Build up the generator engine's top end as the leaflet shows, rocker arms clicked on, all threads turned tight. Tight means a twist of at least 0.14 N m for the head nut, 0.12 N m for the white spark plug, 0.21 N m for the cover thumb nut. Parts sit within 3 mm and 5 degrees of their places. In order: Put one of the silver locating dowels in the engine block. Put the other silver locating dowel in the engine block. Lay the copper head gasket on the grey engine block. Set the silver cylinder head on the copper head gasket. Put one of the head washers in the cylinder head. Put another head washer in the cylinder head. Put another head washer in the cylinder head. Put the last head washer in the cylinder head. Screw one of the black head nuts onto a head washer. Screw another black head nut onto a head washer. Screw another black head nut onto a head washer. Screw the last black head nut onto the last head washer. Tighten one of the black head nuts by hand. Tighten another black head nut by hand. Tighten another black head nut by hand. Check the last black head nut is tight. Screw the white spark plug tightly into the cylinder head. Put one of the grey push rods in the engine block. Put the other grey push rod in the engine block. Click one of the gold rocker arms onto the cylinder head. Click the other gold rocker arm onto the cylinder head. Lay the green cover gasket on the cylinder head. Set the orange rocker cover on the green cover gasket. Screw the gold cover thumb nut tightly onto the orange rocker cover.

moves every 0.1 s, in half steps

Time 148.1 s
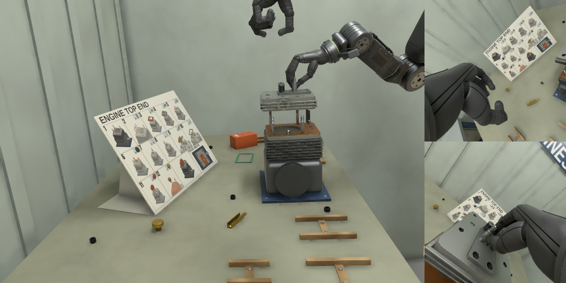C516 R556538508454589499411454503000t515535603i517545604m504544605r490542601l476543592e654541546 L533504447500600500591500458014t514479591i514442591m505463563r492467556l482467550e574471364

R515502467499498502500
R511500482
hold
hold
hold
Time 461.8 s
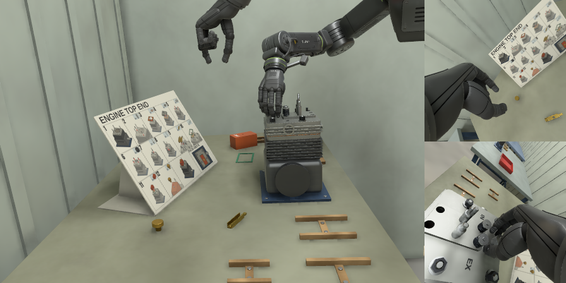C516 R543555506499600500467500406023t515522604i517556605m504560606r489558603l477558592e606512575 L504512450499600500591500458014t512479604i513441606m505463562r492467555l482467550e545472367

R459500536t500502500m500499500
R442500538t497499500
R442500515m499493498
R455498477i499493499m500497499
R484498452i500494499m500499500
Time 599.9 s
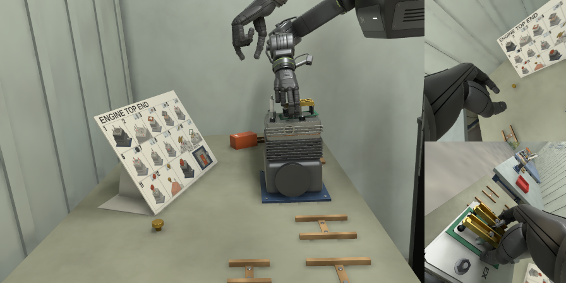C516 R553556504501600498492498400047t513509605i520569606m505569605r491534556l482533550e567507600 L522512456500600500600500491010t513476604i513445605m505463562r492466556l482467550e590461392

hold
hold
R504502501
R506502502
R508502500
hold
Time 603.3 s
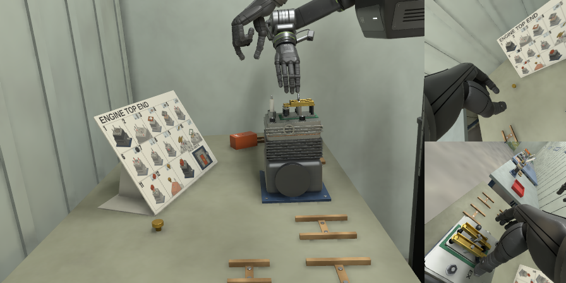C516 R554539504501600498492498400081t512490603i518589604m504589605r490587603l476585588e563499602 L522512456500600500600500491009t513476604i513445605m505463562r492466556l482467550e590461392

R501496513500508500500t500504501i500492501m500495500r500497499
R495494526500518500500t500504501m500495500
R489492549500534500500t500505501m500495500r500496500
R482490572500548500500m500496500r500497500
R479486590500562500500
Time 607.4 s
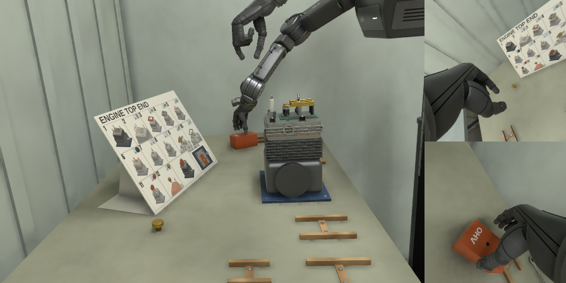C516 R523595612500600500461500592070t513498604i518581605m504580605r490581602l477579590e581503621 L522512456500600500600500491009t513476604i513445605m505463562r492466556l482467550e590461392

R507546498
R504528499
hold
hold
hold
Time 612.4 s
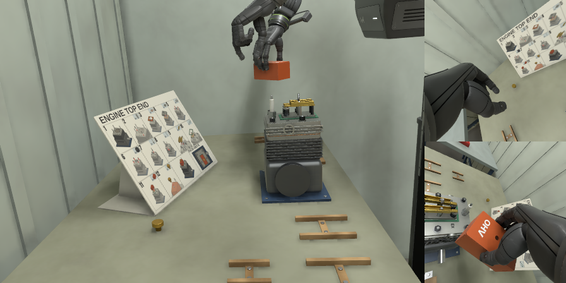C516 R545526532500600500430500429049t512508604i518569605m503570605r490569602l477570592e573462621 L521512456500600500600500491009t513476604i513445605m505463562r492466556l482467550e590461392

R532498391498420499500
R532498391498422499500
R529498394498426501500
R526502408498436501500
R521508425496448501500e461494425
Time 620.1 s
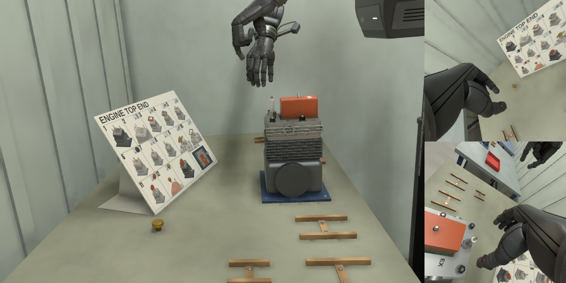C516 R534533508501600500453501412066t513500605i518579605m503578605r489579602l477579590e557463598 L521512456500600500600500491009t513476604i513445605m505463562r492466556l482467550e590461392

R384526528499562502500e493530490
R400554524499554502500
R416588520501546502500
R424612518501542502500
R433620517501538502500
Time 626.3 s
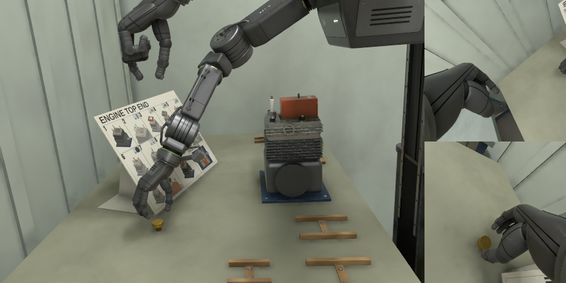C516 R461599451500600500417500445040t512513604i517565605m503566605r489566602l477568591e516510513 L478512393500600500600500492009t513476604i513445605m505463562r492466556l482467550e547461330

R500542500
R502526501
hold
R501504502
hold
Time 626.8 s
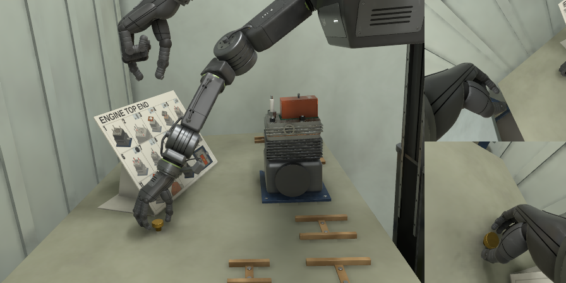C516 R461605451500600500417500445040t512513604i517565605m503566605r489566602l477568591e517513509 L478512393500600500600500492009t513476604i513445605m505463562r492466556l482467550e547461330

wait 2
Rt500503500i500498500m500498500r500497500l500496500
Rt500505500i500495500m500495500r500495500l500494500
Rt500505500l500494500
Rt500505500i500496500m500496500r500495500l500494500
Rt500504500i500496500m500496500r500495500l500494500
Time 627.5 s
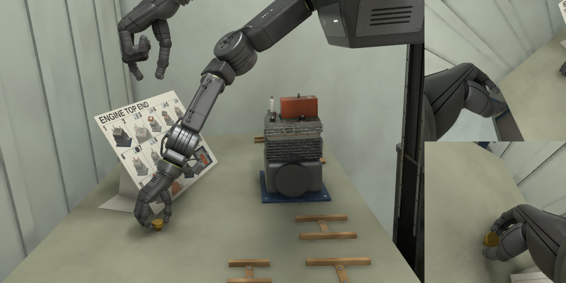C516 R461605451500600500417500445030t512518604i517561605m503561605r489561602l477561591e517513509 L478512393500600500600500492009t513476604i513445605m505463562r492466556l482467550e547461330

Rt500504500i500496500m500496500r500495500
Rt500504500i500496500m500496500r500495500l500495500
Rt500505500i500496500m500496500r500495500l500495500
Rt500499500i500501500m500498500r500495500
Rt500505499i500499500m500500499r500498500l500500501
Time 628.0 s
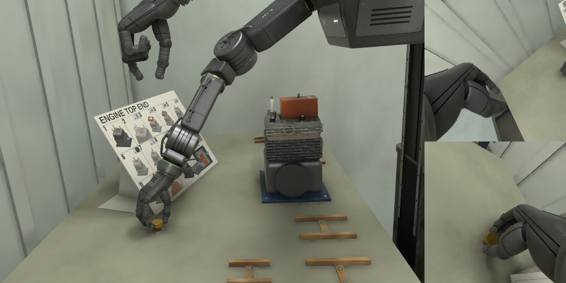C516 R461605451500600500417500445024t512520605i517557605m503557605r489553602l477553591e517513509 L478512393500600500600500492009t513476604i513445605m505463562r492466556l482467550e547461330

Rt501510497i500496499m500499499l500501500
Rt501514496i500494498m500498499
Rt501511497m500497499
Ri500492498m500495499r500499500l500499500
hold
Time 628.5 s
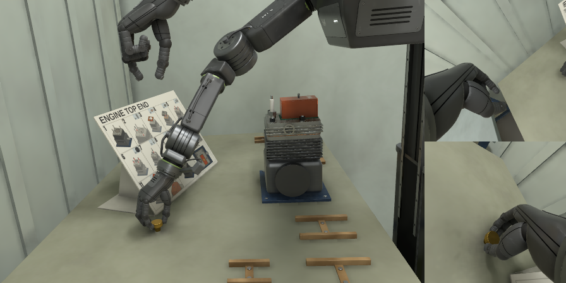C516 R461605451500600500417500445022t513523604i518557605m503558605r489552602l477553591e517513509 L478512393500600500600500492009t513476604i513445605m505463562r492466556l482467550e547461330

hold
R504482501
R505464504500498500500
R515434506498484499500e475446547
R526408511500470500500
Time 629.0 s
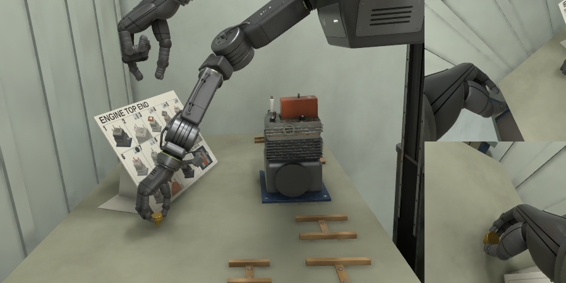C516 R462599451500600500419500442022t513523604i518557605m503557605r489551602l477553591e516511512 L478512393500600500600500492009t513476604i513445605m505463562r492466556l482467550e547461330

R539380515500454500500e463392579
R549360518500442500500
R555348519501436498500
R559342520501434498500e473318538
R556344524501436498500e492344545
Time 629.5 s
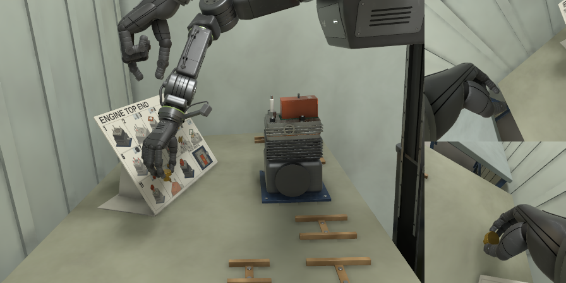C516 R470571454499600500448500415022t513523604i518557605m503557605r489551602l477553591e509484526 L478512393500600500600500492009t513476604i513445605m505463562r492466556l482467550e547462330

R556346524501436498500e514396568
R557344520499434498500e530434579 Le498492501
R560340517499432498500
R558346516499434498500
R552354514498438499500
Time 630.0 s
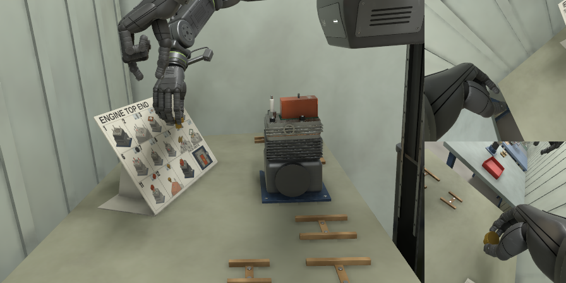C516 R480541458500600501488501401022t513523604i518557605m503557605r489551602l477553591e513468540 L478512393500600500600501492009t513476604i513445605m505463562r492466556l482467550e547461330

R542384512498448499500e520478533
R531412509498462499500
R519446507499476498500
hold
hold
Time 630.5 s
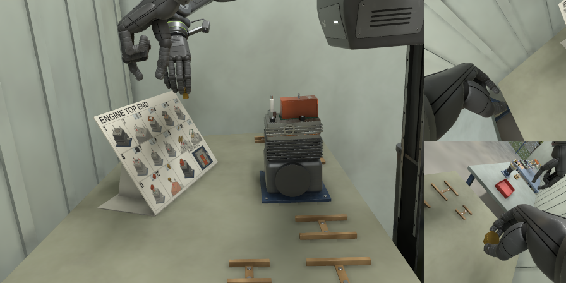C516 R485527459500600500510500400022t513523604i518557605m503557605r489551602l477553591e516465545 L478512393500600500600500492009t513476604i513445605m505463562r492466556l482467550e547461330

hold
hold
hold
B498499500
B493495500
B484489500
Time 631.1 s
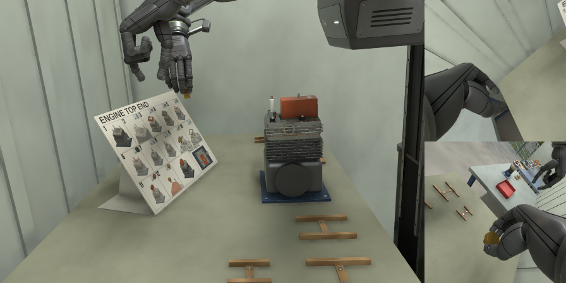C516 R486527460501600500510500400022t513523604i518557605m503557605r489551602l477553591e517465545 L479512393500600500600500492009t513476604i513445605m505463562r492466556l482467550e548461330

B475482500
B466476500
B459471500
B454467500
B450465499
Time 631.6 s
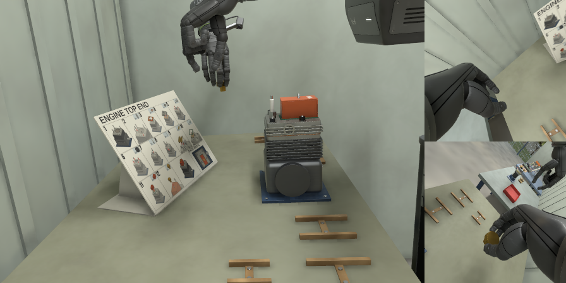C516 R509527474500600500510500400022t513523604i518557605m503557605r489551602l477553591e537464558 L502512407499600500600501492009t513476604i513445605m505463562r492466556l482467550e568461342

B446463499
B445462500
B446461500
B448463500
B450465500
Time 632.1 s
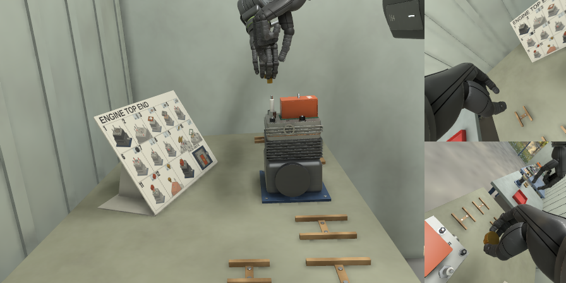C516 R540527492500600500510500400022t513523604i518557605m503557605r489551602l477553591e568465576 L532511426499600500600501492009t513476604i513445605m505463562r492466556l482467550e598461361

B455469500
Rt500510498m501495498 B462473500
B469478500
B477484500
B486490499
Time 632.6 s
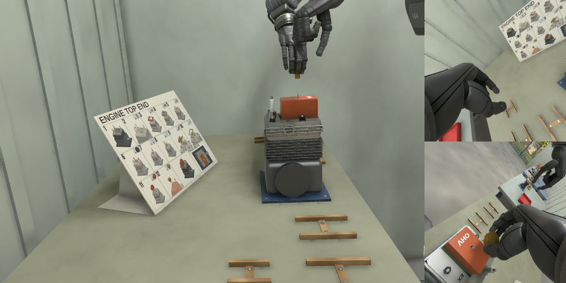C516 R558527504500600499510499400022t512522604i518556605m504557605r489551602l477553591e588465587 L551511437499600500600501492009t513476604i513445605m505463562r492466556l482467550e618461373

Rt500512497i499494499
hold
hold
hold
hold
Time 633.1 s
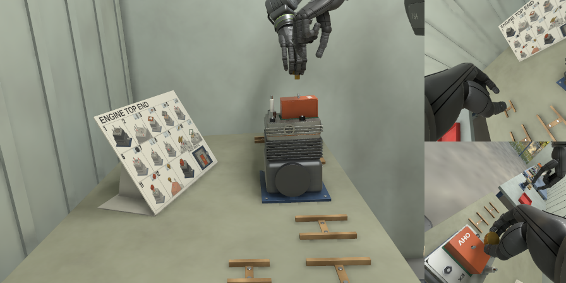C516 R557527503501600500510500400022t512522604i518556605m504557605r489551602l477553591e589465588 L550512436500600500600500492009t513476604i513445605m505463562r492466556l482467550e619461374

hold
hold
hold
hold
R502500501
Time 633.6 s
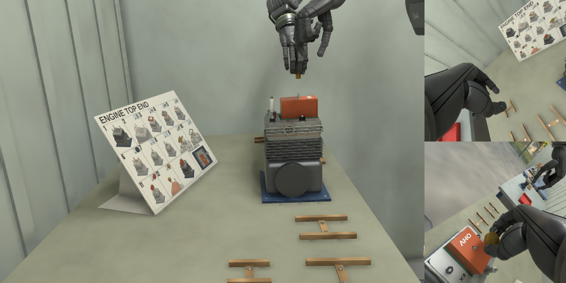C516 R558527504501600500510500400022t512522604i518556605m504557605r489551602l477553591e590465588 L551512437500600500600500492009t513476604i513445605m505463562r492466556l482467550e619461374

hold
hold
Rt502511497
hold
R502504501
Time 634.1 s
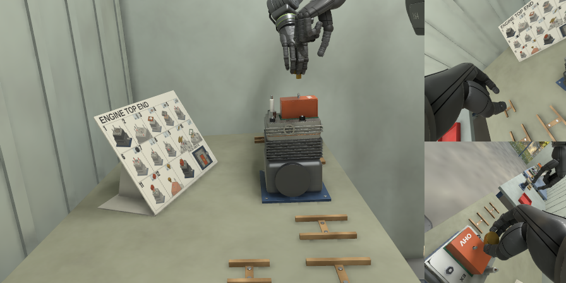C516 R558527504500600500510500400022t513522604i518556605m504557605r489551602l477553591e590465589 L551512437500600500600501492009t513476604i513445605m505463562r492466556l482467550e620461374

R500514500
R499524502
R499528502
R499524502
hold
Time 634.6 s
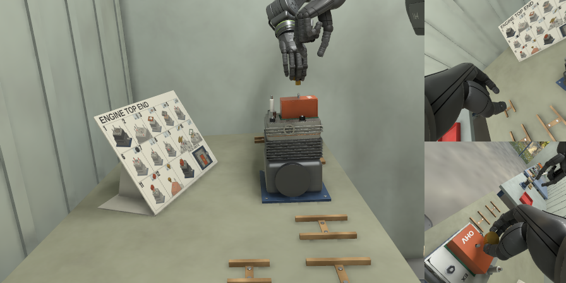C516 R558532504501600500510500400022t513522604i518556605m504557605r489551602l477553591e589467588 L551512437500600500600500492009t513476604i513445605m505463562r492466556l482467550e620461374

hold
hold
hold
R505508504501502502500
R507516504
R507522504
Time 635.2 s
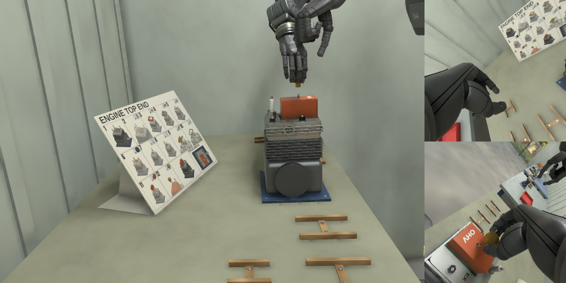C516 R558533504500600500509500400022t513522604i518556605m504557605r489551602l477553591e589468588 L551512437500600500600500492009t513476604i513445605m505463562r492466556l482467550e620461374

R507522504
R505520504
R503516503
R501514502
R502514501
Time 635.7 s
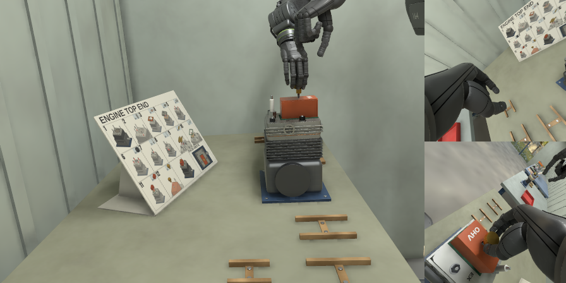C516 R558537504499600500509500400022t513522604i518556605m504557605r489551602l477553591e589470588 L551512437500600500600500492009t513476604i513445605m505463562r492466556l482467550e620461374

R502514501t500511498m500496499
R504512501
R504508501
hold
hold
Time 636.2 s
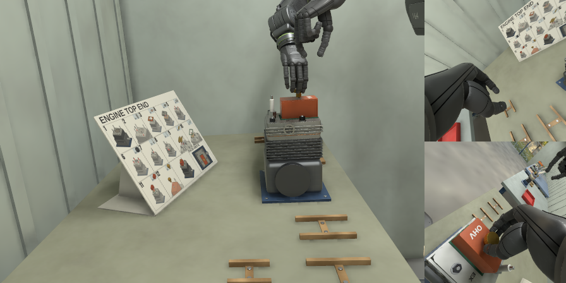C516 R558540504500600500509500400022t512522605i517556605m504557605r489551602l477553591e589471588 L551512437500600500600500492009t513476604i513445605m505463562r492466556l482467550e620461374

R504500501500524500500e501474498
R502500501500548500500
R502500501500568500500
R503500503500578500500e500424484
R506502502501586498500e502470499
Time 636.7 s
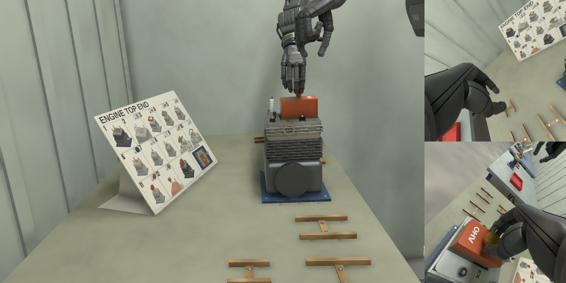C516 R558540504499600502478501402022t512522605i518556605m504557605r489551602l477553591e589461586 L551512437500600500600500492009t513476604i513445605m505463562r492466556l482467550e620462374

R506502500499602498500
R504502501498620501500
R498498501496626505500
R495496503496618507500t503508498m500492498
R497496503496598505500e479536463
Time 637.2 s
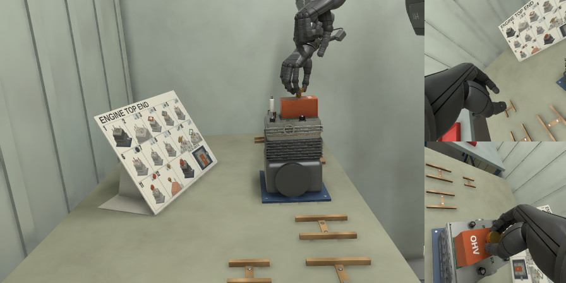C516 R559540503501600502418502443021t512524604i518557606m504559605r489551602l477553591e588470587 L551512437500600500600500492009t513476604i513445605m505463562r492466556l482467550e619461374

R498496506499574504500
R500496506499548502500
R500498506
Rt498508498i499493498
hold
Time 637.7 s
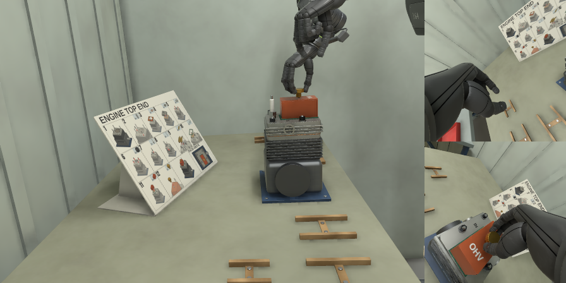C516 R558540503500600500404500473021t514524605i518556606m503558605r489551602l477553591e586472582 L551512437500600500600500492009t513476604i513445605m505463562r492466556l482467550e619461374

hold
hold
R503498503500500500500
hold
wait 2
R503498503500500500500
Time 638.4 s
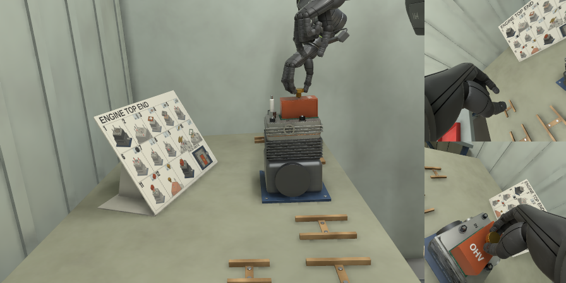C516 R558540503500600500404500473021t513524605i517556605m503558605r489551602l477553591e586473582 L551512437500600500600500492009t513476604i513445605m505463562r492466556l482467550e619461374

hold
Rt498509497m501493497
hold
Rt498506498i500496499m501495498
R503498503t500502500i500499500m500499500
Rt500499500i500501500m499501500r500501500l500501500
Ri500501500m499501500r500502500l500502500
Rt500498500i500502500m500502500r500503500l500503500
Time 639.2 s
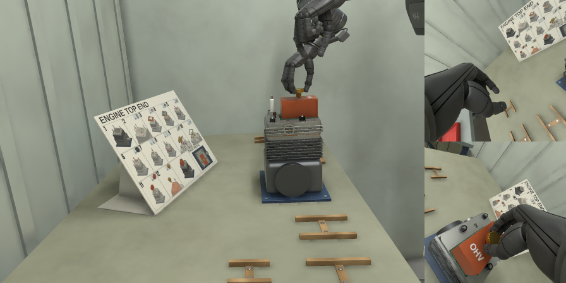C516 R558540503500600500404500474024t513522604i517558606m503560606r489553602l477554592e586473582 L551512437500600500600501492009t513476604i513445605m505463562r492466556l482467550e619461374

Rt500497500i500502500m500502500r500503500l500503500
Rt500496500i500503500m500503500r500503500l500503500
Rm500502500r500503500l500503500
Ri500501500m500499500r500506500l500506500
hold
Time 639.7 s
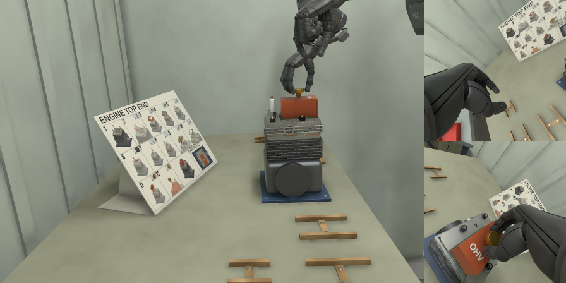C516 R558540503500600500404500474030t513518604i518561606m503562606r489559602l477560592e586473582 L551512437500600500600500492009t513476604i513445605m505463562r492466556l482467550e619461374

hold
hold
R499500510502486501500
R497500518502468501500
R495500524500448500500t499500500
R496500528500436500500e528474547
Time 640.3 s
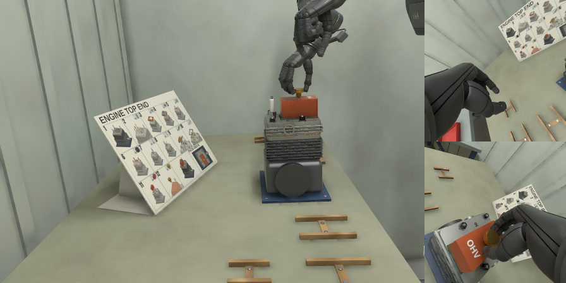C516 R558540505500600501408500461030t513518604i518561606m503561606r489561602l477562592e588472586 L551512437500600500600500492009t513476604i513445605m505463562r492466556l482467550e619461374

R496500528498428499500e529464545
R496500528498428499500e524456534
R495498526498434499500
R493498517498444501500i500495499
R483496487498462501500
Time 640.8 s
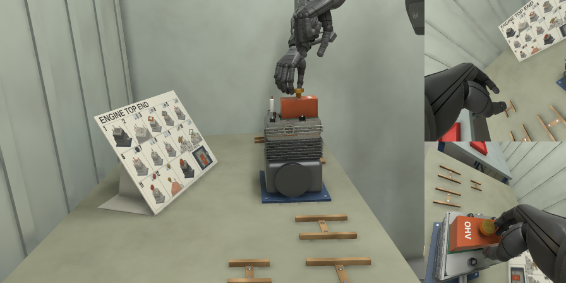C516 R556541510501600501436501423032t512518604i517565606m503561606r489561602l477562592e592464592 L551512437500600500600500492009t513476604i513445605m505463562r492466556l482467550e619461374

R474496458i500494499
R493496452i500495499
R517498461i500499500
R534500466i500501500
R542500468t502501500e491510487
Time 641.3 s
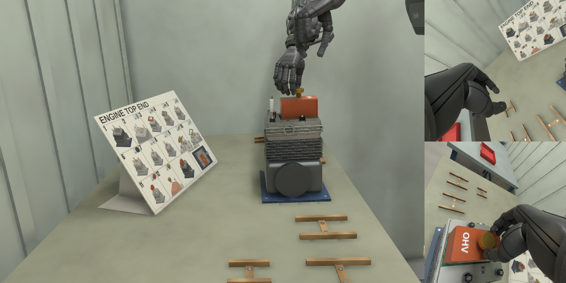C516 R555541503500600500443500418033t508515604i517559605m503561606r489561602l477562592e588463586 L551512437500600500600500492009t513476604i513445605m505463562r492466556l482467550e619461374

R558498485t505504500
R567498504t507507500
R544498523t503504500
R508500531t500501500
R478500535
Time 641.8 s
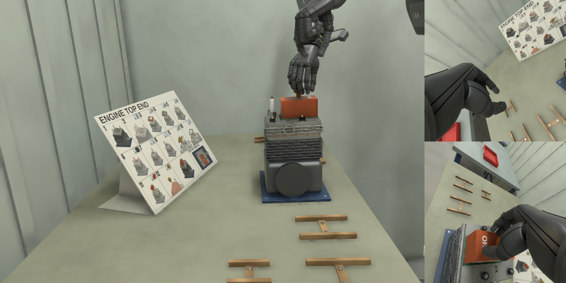C516 R564540502500600500443500418029t514519605i517560605m503561606r489565603l477562592e590465589 L551512436500600500600501492009t513476604i513445605m505463562r492466556l482467550e620461373

R462500539t499499500r500494499
R459500545r500492499
R459500543i500501500m500492498r500494499
R457500511m500491498r500499500e489484478
R461500477i499490500m500494498r500501500e474490453
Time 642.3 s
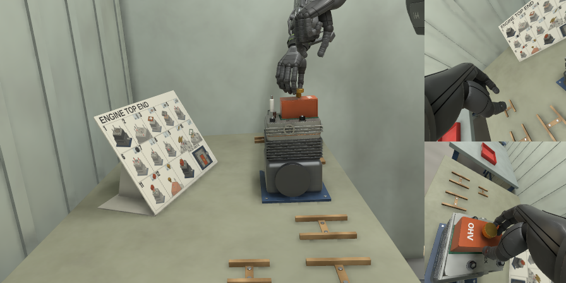C516 R556540508500600500443500418033t513518605i518567605m503560605r489559602l477562592e591462591 L551512437500600500600500492009t513476604i513445605m505463562r492466556l482467550e619461374

R486498461i499491500m500499500
R515498463i500497500m500502501
R532498465i500501500
R542498468
R556498485t504504500
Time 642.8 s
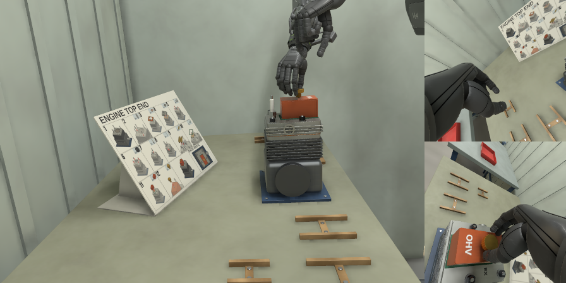C516 R557540501500600500443500418035t509512605i518560605m503560606r489561602l477562592e588463585 L551512437500600500600500492009t513476604i513445605m505463562r492466556l482467550e619461374

R567498506t505507500
R544498523
R508500531t500501500
R478502535
R462502539e508478508
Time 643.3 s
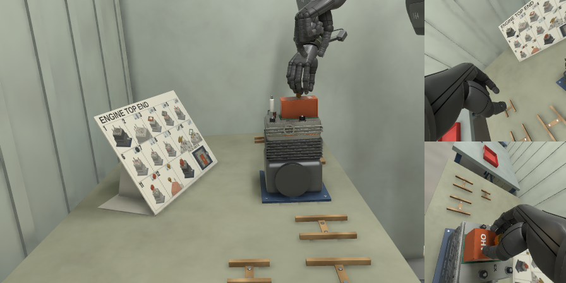C516 R563540503500600500443500418031t513519605i518561605m504564606r489567602l477562592e590464590 L551512436500600500600501492009t513476604i513445605m505463562r492466556l482467550e620461373

R459500545r500492500e509474507
R459500543m499492498r500494500
R457500511i499495499m500491497r500499500
R461500475i498490499m500495498r500501500
R487498459i499491499m500500501r500502500
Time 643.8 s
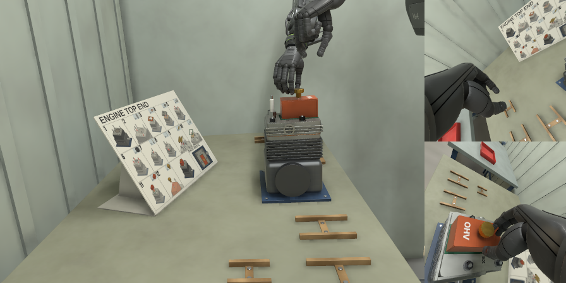C516 R554541507500600500443500418029t513519605i518562605m503559604r489560602l477562592e590461588 L551512437500600500600500492009t513476604i513445605m505463562r492466556l482467550e619461374

R515498461i500497500m500502501
R532498465i500501500
R542498468
R556498485
R567498506t506507499e513512527
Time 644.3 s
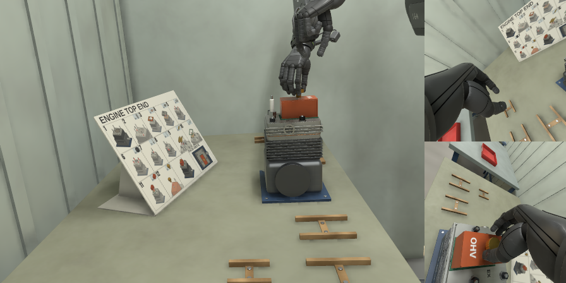C516 R559541501500600500443500418033t511515605i517560605m503561605r489561602l477562592e588463585 L551512437500600500600500492009t513476604i513445605m505463562r492466556l482467550e620461374

R544498523t503504499e517500530
R508498531t500501500
R478500535t499499500
R462500539r500493499
R458500546r500492499
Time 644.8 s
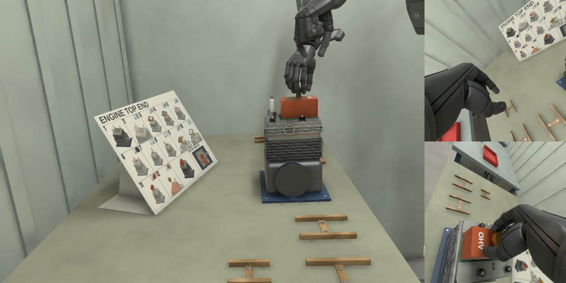C516 R561540504500600500443500418033t513518604i517561605m504567606r489564603l477562592e590462589 L551512436500600500600501492009t513476604i513445605m505463562r492466556l482467550e619461374

R459500543m499493499r501494499
R457500511m499491498r500499500
R461500475i499490499m500495499r500501500
R487500459i500491499m500499500r500502500
R515498461i500497500m500501500
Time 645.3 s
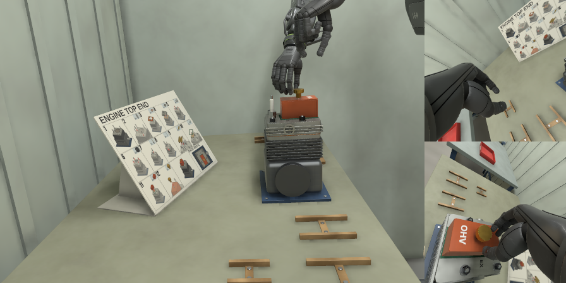C516 R554541505500600500443500418029t513518604i517560605m503559605r490560602l477562592e589460586 L551512437500600500600500492009t513476604i513445605m505463562r492466556l482467550e619461374

R532498465i500501500
R542498468m500501500
R556498485t504504500e501512504
R567498506t505507500e513510527
R543500524
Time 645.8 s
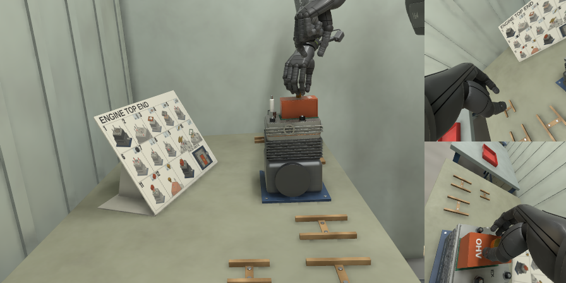C516 R562540501500600500443500418031t512517604i517561605m503560605r490561602l477562592e588463586 L551512437500600500600500492009t513476604i513445605m505463562r492466556l482467550e620461374

R510500530t501501500
R493500525r500497500
Rt499499500r500493500
Rr500492499
Rr500490499
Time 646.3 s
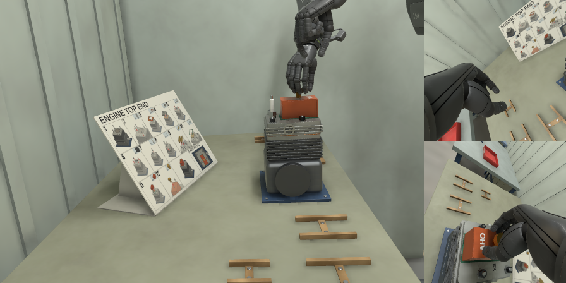C516 R563540503500600500443500418032t513518604i517561605m504564606r490567603l477562592e590463589 L551512436500600500600501492009t513476604i513445605m505463562r492466556l482467550e619461374

Rm500495499r500489498
Rm500494499r500489498
Rm499493499r500488498
R502500509m499492499r501487498
Rm499491498r501487497
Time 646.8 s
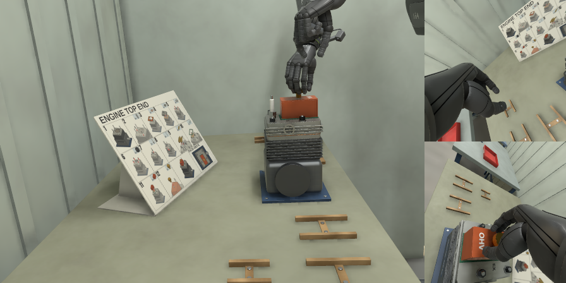C516 R562540503500600500444500417032t513518604i517561605m503565606r488565603l477562592e590463589 L551512436500600500600500492009t513476604i513445605m505463562r492466556l482467550e619461374

Rm500490498r502486497
R499502512m500490498
R485502523m500489497r501486496
R474500534r501486496
R467500545m499488497r501487496
